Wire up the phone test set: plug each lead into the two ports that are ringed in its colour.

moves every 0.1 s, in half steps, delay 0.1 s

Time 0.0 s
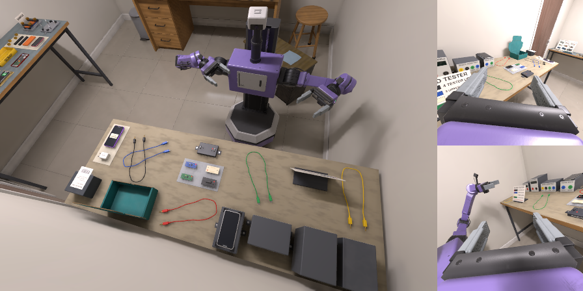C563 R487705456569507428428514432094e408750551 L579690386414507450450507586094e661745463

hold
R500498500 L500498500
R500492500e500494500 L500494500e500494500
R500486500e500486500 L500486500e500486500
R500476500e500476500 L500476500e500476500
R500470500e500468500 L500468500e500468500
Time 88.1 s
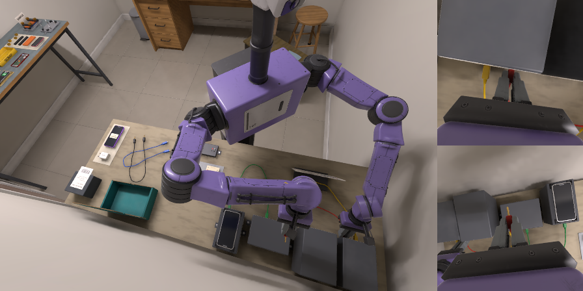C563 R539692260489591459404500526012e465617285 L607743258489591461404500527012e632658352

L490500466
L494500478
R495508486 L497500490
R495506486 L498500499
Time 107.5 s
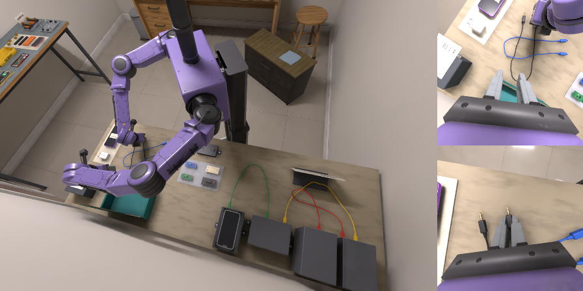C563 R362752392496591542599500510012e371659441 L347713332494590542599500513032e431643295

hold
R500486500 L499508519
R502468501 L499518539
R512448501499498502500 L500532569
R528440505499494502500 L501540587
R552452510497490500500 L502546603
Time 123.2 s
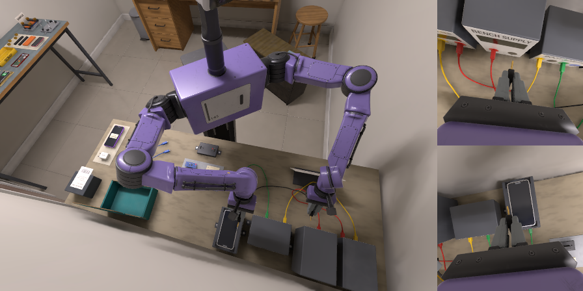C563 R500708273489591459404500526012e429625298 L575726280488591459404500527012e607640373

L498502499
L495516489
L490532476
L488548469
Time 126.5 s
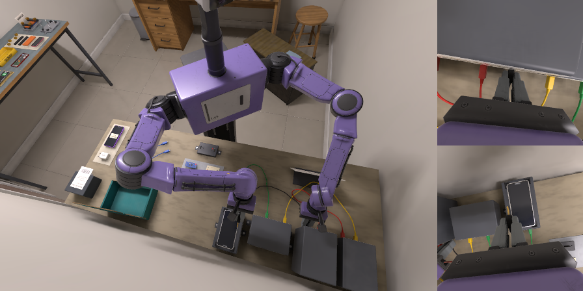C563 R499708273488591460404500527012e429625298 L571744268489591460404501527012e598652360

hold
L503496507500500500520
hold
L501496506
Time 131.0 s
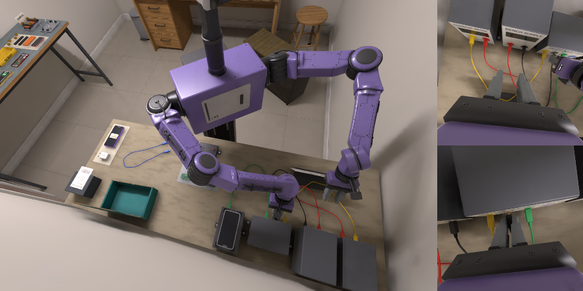C563 R541743278489591461404500526012e472656306 L589710289489591459404500527032e613636389

R485500452
R486500451
R485500452 L494502488
R497506490500500500500 L495504489 B500500500
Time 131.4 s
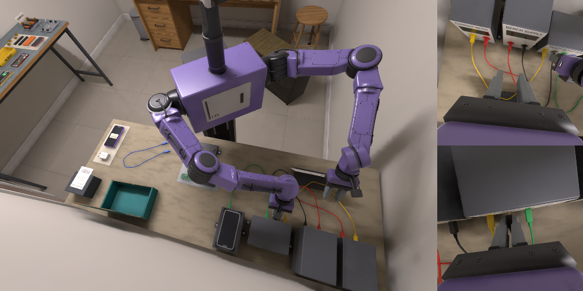C563 R541743278489592462403499526012e471656306 L590709290489590459404500527032e613636390

hold
hold
L499502494
hold
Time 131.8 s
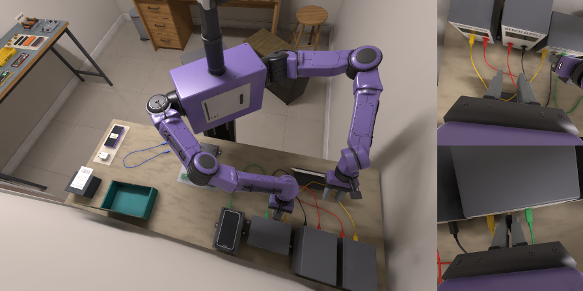C563 R540743278489592462403499526012e472656306 L589710289489591459404500527032e613636389

R497504490
R497504493 L500502497
R498502496
hold
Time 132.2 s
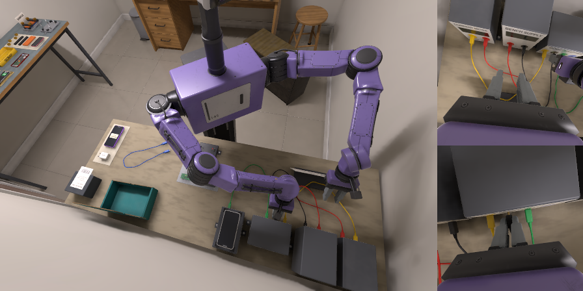C563 R540743278489592462403499526012e472656306 L589710289489591459404500527032e613636390

R498500499 L500500497
R497500500
R498500503498500499500
R499500504496500499500
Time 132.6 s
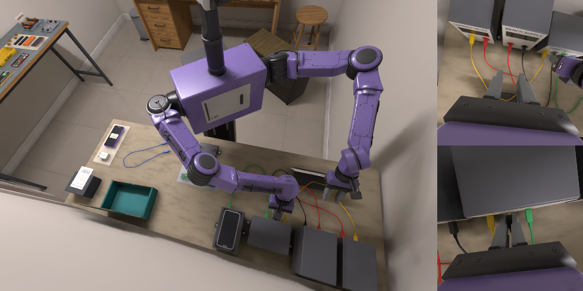C563 R540743278489592462403499526012e471656306 L589710289489591459404500527032e613636390

hold
hold
hold
R496500492
R492500480
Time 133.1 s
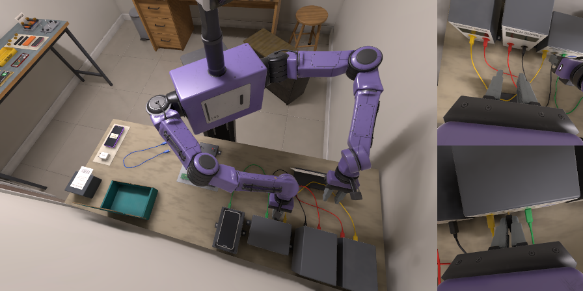C563 R540743278489591460403500526012e472656306 L589710289489591459404500527032e613636390

R489500467
R487500456
R484500447
R483502438
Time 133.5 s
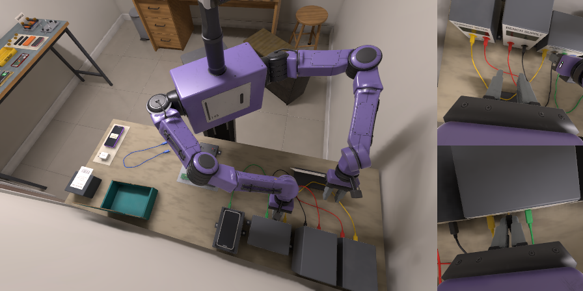C563 R540743277490592462403500526012e471656306 L590709290489590459404500527032e613636390

R481502437496502499500 L497504488
R497506490500500500500 L497504488 B500500500
R497506488500500500500
hold
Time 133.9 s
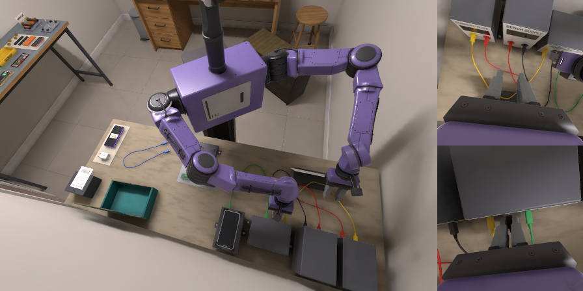C563 R540743277490593464403500525012e470657305 L590709291489590458404500526032e613636390

R497506490
hold
R497506490
R497504493 L500502497
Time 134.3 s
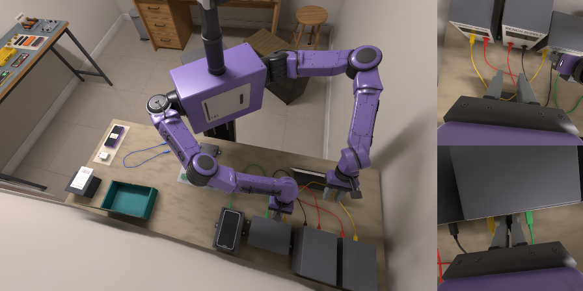C563 R540743277490593464403499526012e471656306 L589709290489591459404500527032e613636390

R499504494
R500502497 L500502497
L500500497
R498500499
R499500502497500500500
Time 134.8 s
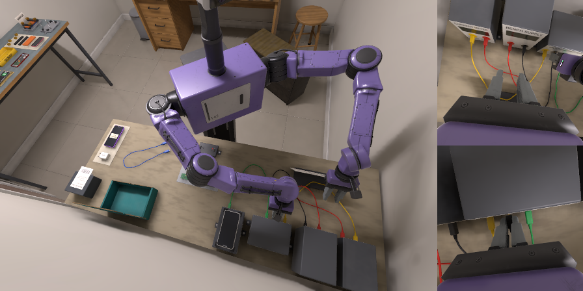C563 R540743277490593464403499526012e471656306 L589710290489591459404500527032e613636390

R500500503493502500500
hold
R501500506
hold
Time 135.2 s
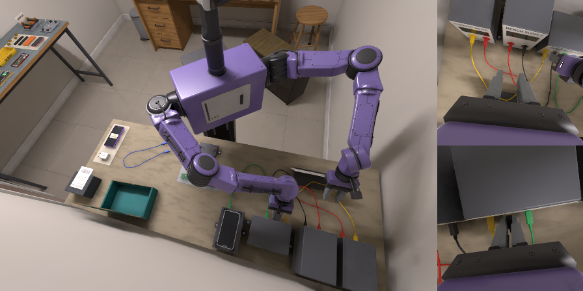C563 R540744277489591461404500526012e471656306 L589710289489591459404500527032e613636390

hold
R499498504500500500510
hold
hold
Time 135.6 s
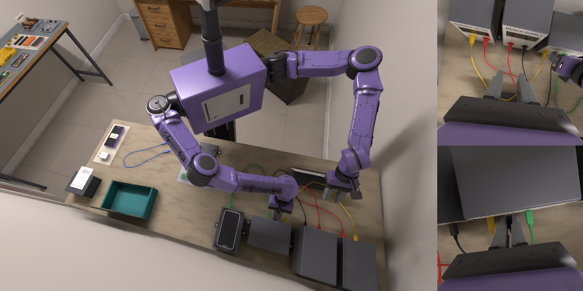C563 R540744278489591461404500526022e471656306 L589710289489591459404500527032e613636390

R500500500
R502502501
R505504514
R509504529499500502500
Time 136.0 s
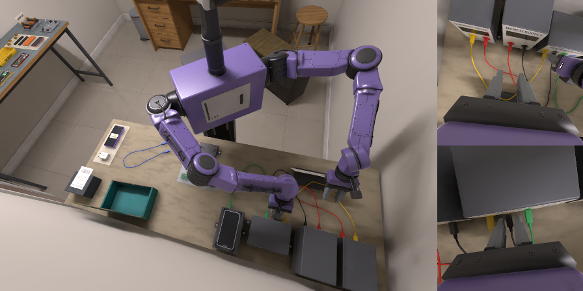C563 R540744278489591461404500526022e471656306 L589710289489591459404500526032e613636390

R509504539 L500500500
R508504540
R506504529499500502500
hold
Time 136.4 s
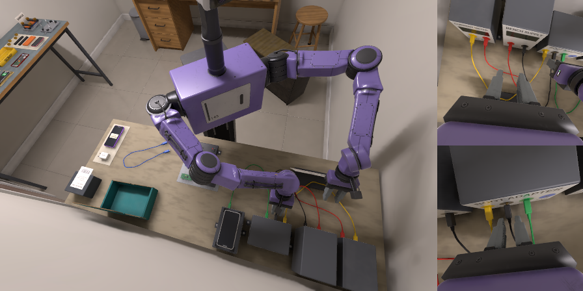C563 R542744283489591460404500526022e473656307 L590710289489591459404500526032e613636390

hold
R500500500500500500478
hold
hold
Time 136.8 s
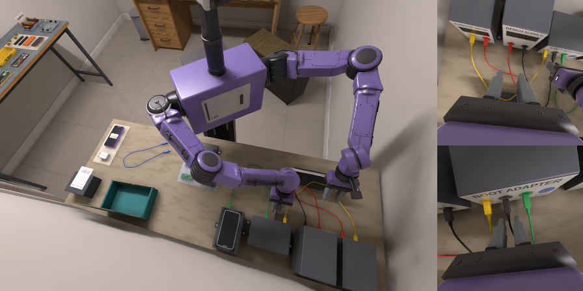C563 R542745285488591460404499526004e474656308 L589710289489591459404500527032e613636390

hold
R498498499
R495498489
R492498480
R491500469
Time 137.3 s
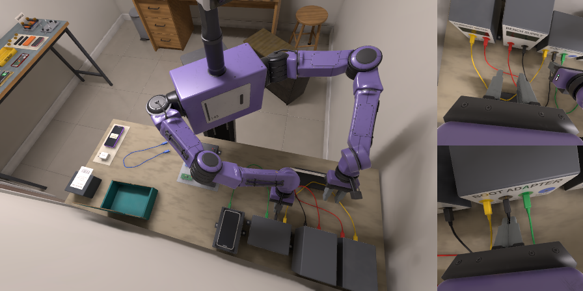C563 R542745285489591460403499526004e474656308 L590710289489591459404500526032e613636390

R488500459
R487502453
R486500448
R483500446 L496502492
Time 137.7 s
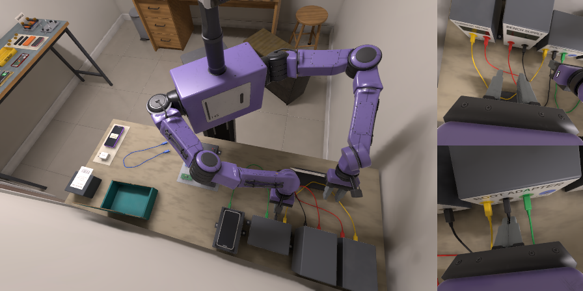C563 R542744284489592462403499525004e473656307 L590709291489590459404500526032e613636391

R498508496503500500500 L498504489 B500500500
hold
R500510500 L498504489
hold
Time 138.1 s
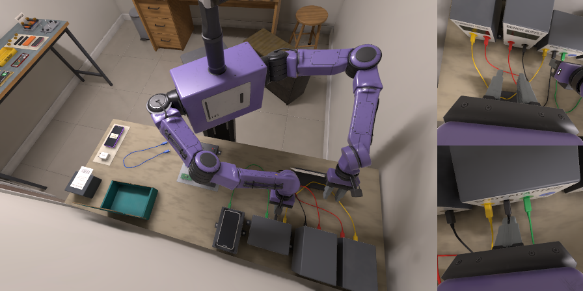C563 R542744283490593464403499526003e473656307 L590710290489591459404500526032e613636390

hold
R498506496 L502500501
R500506497
R500504500
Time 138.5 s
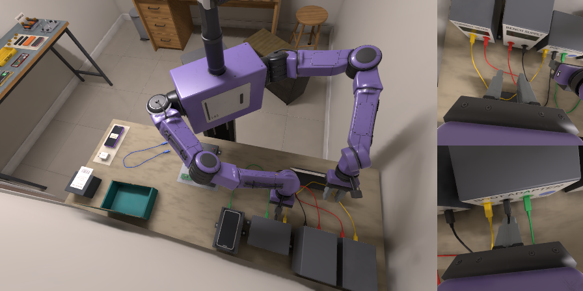C563 R542744284489592463403499526003e473656307 L590710290489591459404500526032e613636390

R500504503
hold
hold
R500504500 L498500499
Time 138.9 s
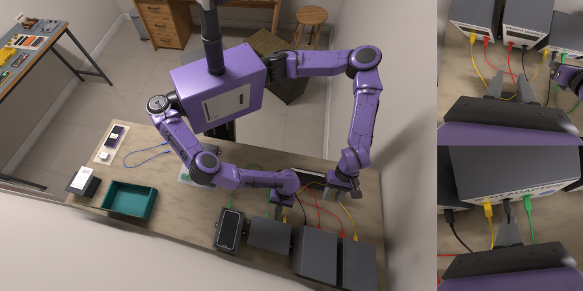C563 R542744284489592463403499526003e473656307 L590710290489591459404500526032e613636391

hold
hold
R500504500500500500529
hold
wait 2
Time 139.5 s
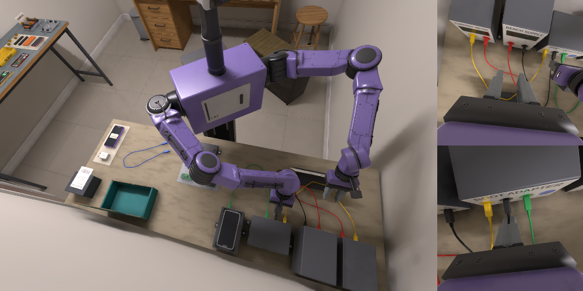C563 R542744284489592462403499526003e473656307 L590710290489591459404500526032e613636391

hold
hold
R500490503 L499500502500498500500
R501468508 L494498508500490500500
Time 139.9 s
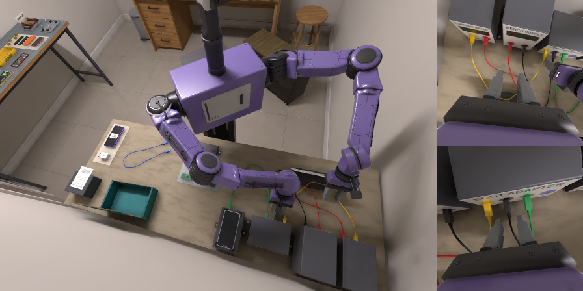C563 R542745284489592463403499526032e473656307 L590710290489591459403500526032e613636391

R503436512 L488498516500480500500
R504404515500498500500 L481498526500468500500
R497394515500492500500 L475498531500462500500
R486414509500478500500 L471498536502456501500
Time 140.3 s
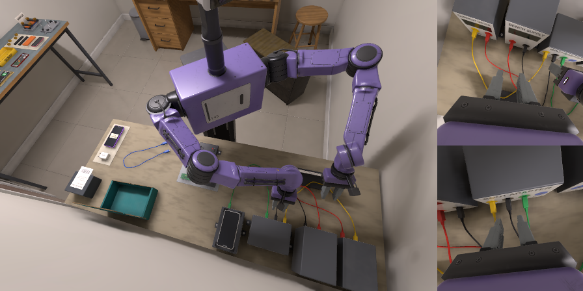C563 R543733286490592463403499525032e472651306 L588710292494591458401500514032e613635392

R475446504500466500500 L471498536502456501500
R470472501500456500500 L473498537502454501500
R470486498500452500500 L473500537503454500500
R468490499500452500500 L473498537503454500500
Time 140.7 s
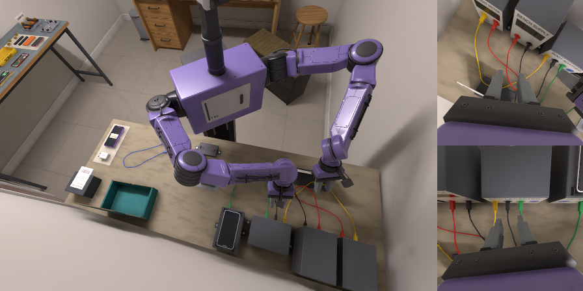C563 R538724287499592461400500501032e462640301 L582709300506591459401499484032e613631394

R467492501500452500500 L472500539503454500500
R469492502500452500500 L472498539502454501500
R469492502500452500500 L472500539502454501500
R469494502500454500500 L472498539502454501500
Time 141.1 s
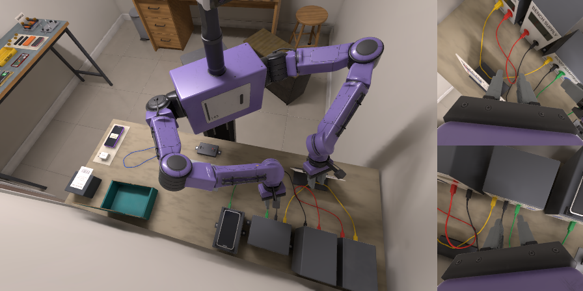C563 R534722287509592462403500476032e454638299 L578709305515591462408499461032e612630393

R467492501500454500500 L472498539502456501500
R467492501500454500500 L472498539502456501500
R468492504500452500500 L472498539500456500500
R468492504500452500500 L472498539500454500500
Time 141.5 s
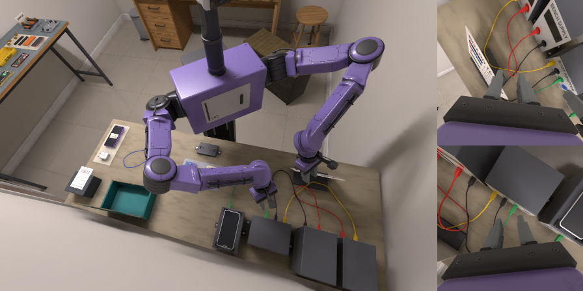C563 R528721287519592466413500450032e443636296 L574709312524592468422499438032e610627390

R468492504500452500500 L470498538502454501500
R468492504501452498500 L469500539502454501500
R468494504501452498500 L471500541502454501500
R468494504501454498500 L471500541502454501500
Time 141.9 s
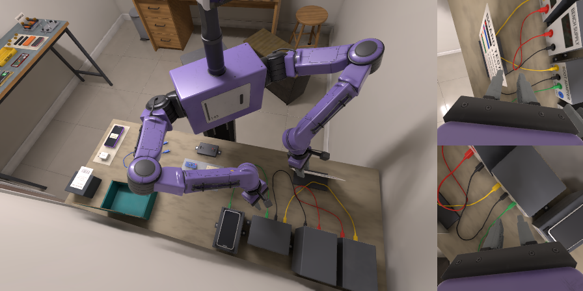C563 R522720288530592474434500425032e429635295 L568709320532592477444499417032e607625384

R468492504498454499500 L470498542502456501500
R466490505498454499500 L470498542502456501500
R466492505500452500500 L468498541502456501500
R466492505500452500500 L468500541502454501500
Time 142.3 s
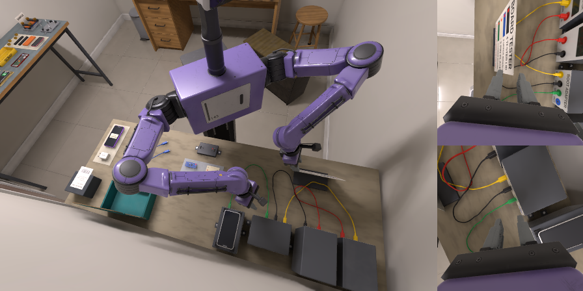C563 R516718289536591483457500410032e419634296 L563708327536592487468499405032e605624380

R466492505500452500500 L468500541502454501500
R465492504501452498500 L469498539502454501500
R464492506501452498500 L468498541502456501500
R464492506501452498500 L468498541500456503500
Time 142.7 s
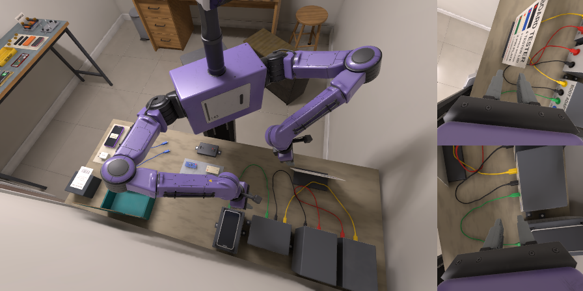C563 R511717289540591492481500402032e413635298 L558708333538592496492499400032e603624376

R465492507500452500500 L468498541500456503500
R466492505500454500500 L469500539500456503500
R469494505500458500500 L473498535500460500500
R475494504500466500500 L479500529500468500500
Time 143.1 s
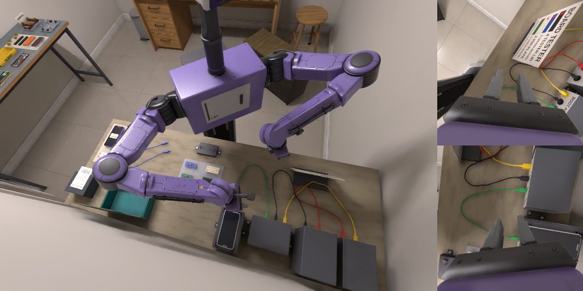C563 R504715291541591505511500401032e404636300 L552708341536593507521499402032e601626373

R482496504500474500500 L485500521500478500500
L492500511
L496500505502496501500
hold
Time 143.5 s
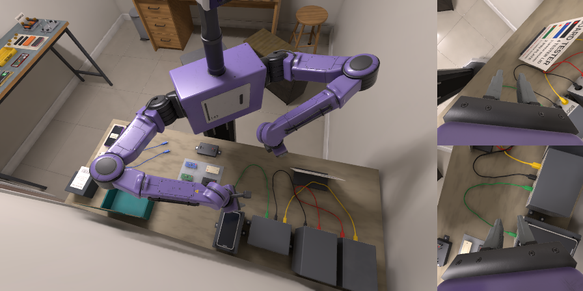C563 R502715291540591510523500403032e402637301 L550708343535593511530499405032e601627372

hold
hold
B496500504
B489500512
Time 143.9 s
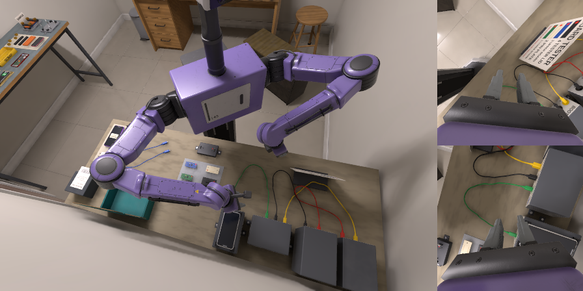C563 R502715291540591510523500403032e402637301 L550708343535593511530500405032e601627372

B478500524
B468499534
L500498510 B459498545
R500496507 B451498553
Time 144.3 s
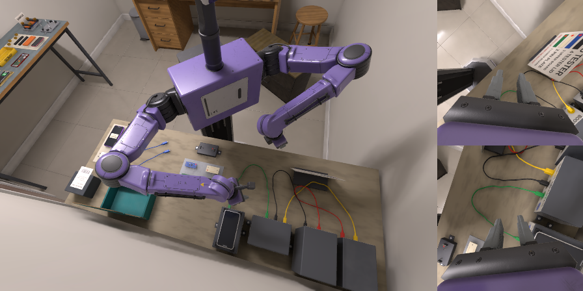C563 R508715304539591514532501405032e407637305 L551708361534593515539500408032e599627394

B444497559
L499498502 B438496565
B434496572
R499498504 B430495574
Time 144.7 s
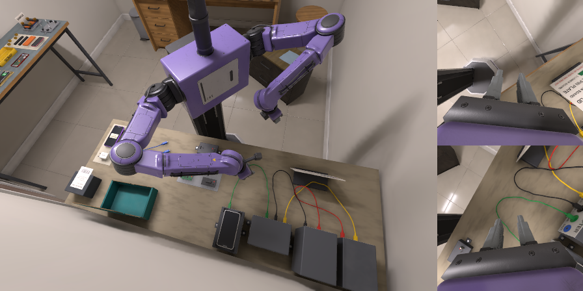C563 R515715333536591521549501413032e416637315 L547708397530593521556500417032e588627439

L498498503 B428495576
B427495577
B429495574
B432495573
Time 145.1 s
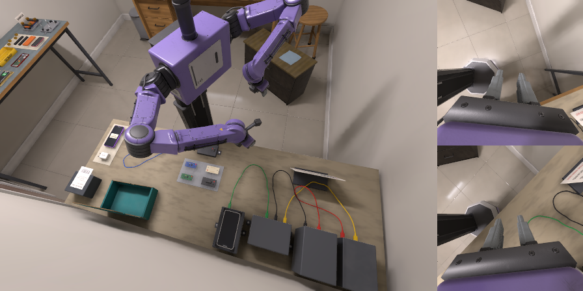C563 R516715366531591527565500424032e422637326 L535708434526593526571500429032e570627477

B436496568
B441496562
B447497555
B455497548
